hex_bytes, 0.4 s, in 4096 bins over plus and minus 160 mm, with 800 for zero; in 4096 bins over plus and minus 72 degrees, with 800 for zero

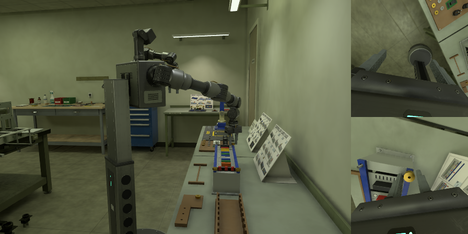R 394 466 1841, 0 100 0, 96 0 27, 34. L -20 127 2283, 0 100 0, 54 0 -84, 110. Base. Camera 605, 0 15 99, 100 2 0

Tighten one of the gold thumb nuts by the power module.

7F88008037FF7FE7F6FFF800800800800800800000800800800
